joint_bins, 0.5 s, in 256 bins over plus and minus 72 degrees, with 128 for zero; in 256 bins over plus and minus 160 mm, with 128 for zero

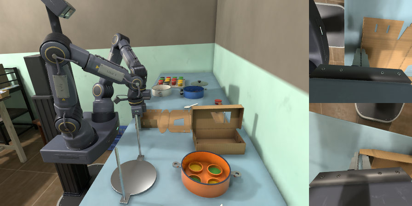R joints -17 16 3 115 -23 58 19, 372 -138 30, 1 0 -100, -26 97 0, 9. L joints -16 26 24 110 -30 62 -33, 356 35 34, 0 0 -100, 100 0 0, 1. Torso joints 352. Base. Camera 575 -883 457, -14 92 -38, 99 13 -6

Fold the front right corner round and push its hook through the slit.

122 127 116 128 131 127 190 21 128 128 128 128 128 128 128 0 128 128 128 128
